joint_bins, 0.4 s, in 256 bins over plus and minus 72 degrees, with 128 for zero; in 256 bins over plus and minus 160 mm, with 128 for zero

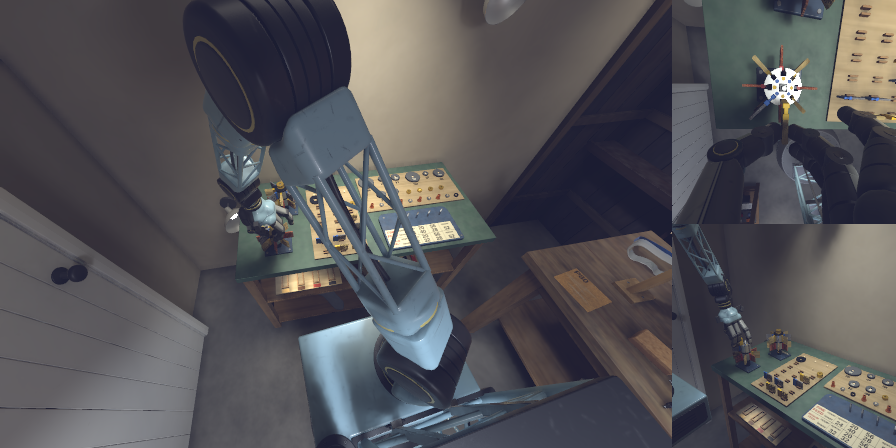R joints -39 29 -9 116 -7 32 132, 583 280 188, 11 -9 -99, -10 -99 8, 3, tips 0 -13 176, 30 79 178, 0 13 178, -30 19 178. Torso joints 559. Camera 13 183 903, 60 -16 -79, -26 -96 0

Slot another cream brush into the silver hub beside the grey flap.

128 129 128 128 128 127 128 0 128 128 128 128 128 128 128 128 128 128 128 128 128
